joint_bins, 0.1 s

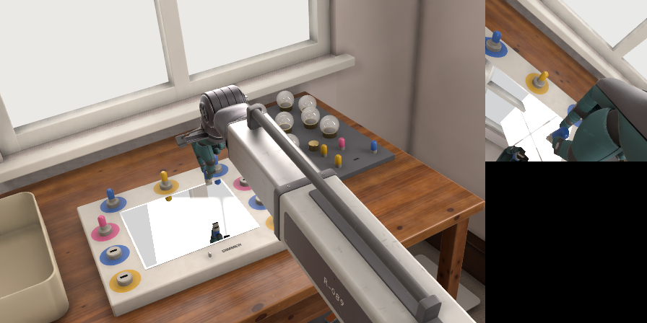R joints 26 97 163 0 -60 -1, 730 -318 908, 1 -1 -100, 90 -43 1, 0, tips 15 37 122, 16 62 122, 7 33 70, -8 29 64, -17 31 57. Torso joints 526. Base. Camera -5 374 1566, 57 -62 -54, -78 -62 -10

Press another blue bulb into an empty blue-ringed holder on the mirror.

120 128 126 122 127 138 0 128 128 128 128 128 128 128 128 128 128 128 128 128 128 128 128 128 128 128
